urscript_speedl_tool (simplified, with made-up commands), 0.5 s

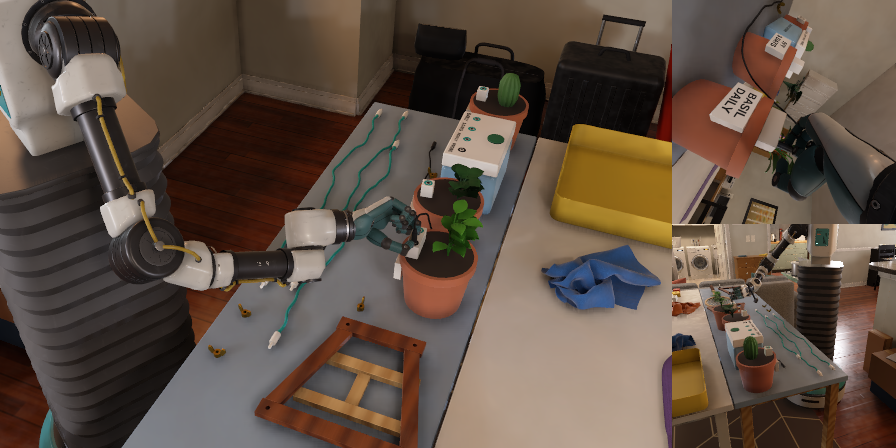R 176 871 1020, 90 21 -37, 40 -9 91, 10, tips 17 31 106, 17 68 107, 6 43 76, -10 40 65, -21 39 59. Base. Camera 1844, 1 63 77, 100 -2 0

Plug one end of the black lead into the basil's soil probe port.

speedl(in_tool([-0.022, -0.001, -0.060, 0.00, 0.00, 0.00]), a=5)
rq_move(240)
set_thumb([0.000, 0.000, 0.000])
set_index([0.001, -0.005, 0.006])
set_middle([0.000, -0.001, -0.005])
set_ring([0.000, 0.000, 0.000])
set_little([0.000, 0.000, 0.000])
set_base([0.000, 0.000, 0.000])
